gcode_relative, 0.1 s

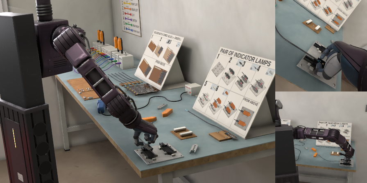R 48 -587 34, 6 16 -99, 93 -37 0, 8, tips 15 24 91, 15 52 92, 5 37 53, -8 36 47, -18 36 43. Base. Camera -876 -1655 615, 62 74 -26, 75 -66 -7

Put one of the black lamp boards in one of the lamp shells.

G91 G1 X1.2 Y1.1 Z-2.1 A2.3 B-0.8 C0.0 S0.0
